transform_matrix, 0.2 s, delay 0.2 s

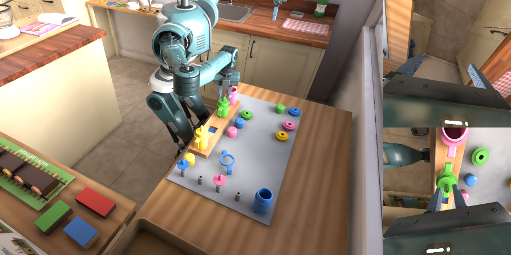R 293 -204 149, 1 0 -100, 98 19 1, 27. L 430 416 341, 0 0 -100, 0 100 0, 110. Base. Camera 441 -1120 791, -23 70 -68, 95 32 0
right matrix: -0.189 0.982 0.007 0.293 0.982 0.189 -0.002 -0.204 -0.003 0.007 -1.000 0.149; gripper: 0.027
left matrix: -1.000 0.000 0.000 0.430 0.000 1.000 0.000 0.416 0.000 0.000 -1.000 0.341; gripper: 0.110
base: 0.000 0.000 0.000

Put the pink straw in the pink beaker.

right matrix: -0.189 0.982 0.005 0.310 0.982 0.189 0.000 -0.276 -0.001 0.005 -1.000 0.171
